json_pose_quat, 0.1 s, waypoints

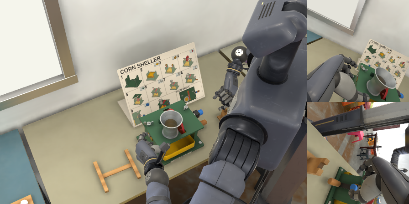R 209 -272 966, 49 41 -77, -64 77 0, 31, tips 15 15 124, 15 79 125, 6 44 74, -10 40 66, -21 39 60. L 348 69 1042, -7 -86 -50, -100 9 -1, 54, tips 14 0 125, 15 -94 126, 6 -44 74, -10 -41 66, -21 -39 60. Base. Camera 65 708 2071, 27 -59 -76, -90 -43 1
{"right": {"position": [0.209, -0.272, 0.966], "rotation": [0.318, -0.319, 0.885, 0.115], "gripper": 0.031, "thumb": [0.015, 0.015, 0.124], "index": [0.015, 0.079, 0.125], "middle": [0.006, 0.044, 0.074], "ring": [-0.010, 0.040, 0.066], "little": [-0.021, 0.039, 0.060]}, "left": {"position": [0.348, 0.069, 1.042], "rotation": [0.366, 0.581, -0.642, 0.341], "gripper": 0.054, "thumb": [0.014, 0.000, 0.125], "index": [0.015, -0.094, 0.126], "middle": [0.006, -0.044, 0.074], "ring": [-0.010, -0.041, 0.066], "little": [-0.021, -0.039, 0.060]}, "base": [0.000, 0.000, 0.000]}

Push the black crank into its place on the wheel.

{"right": {"position": [0.209, -0.272, 0.967], "rotation": [0.318, -0.319, 0.885, 0.116], "ring": [-0.010, 0.040, 0.067]}, "left": {"position": [0.348, 0.069, 1.041], "rotation": [0.366, 0.583, -0.642, 0.338], "gripper": 0.055, "thumb": [0.015, 0.000, 0.125], "index": [0.015, -0.093, 0.125]}, "base": [0.000, 0.000, 0.001]}
